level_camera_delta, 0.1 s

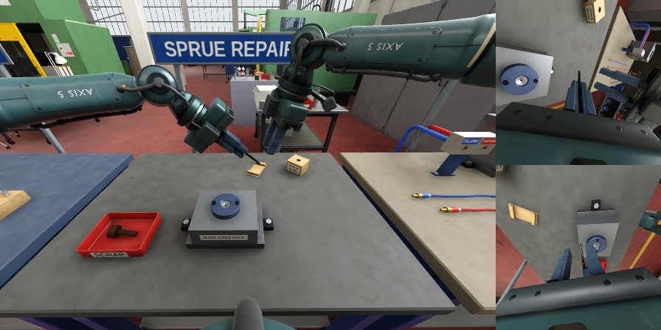R 54 196 371, -28 96 4, 15 8 -98, 27. L -17 201 354, 70 70 12, 70 -71 4, 4. Base. Head 0 34. Camera 442, 0 57 82, 100 0 0

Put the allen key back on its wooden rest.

R485508499499501500500 L500500500500500500496 B500500500 E501500
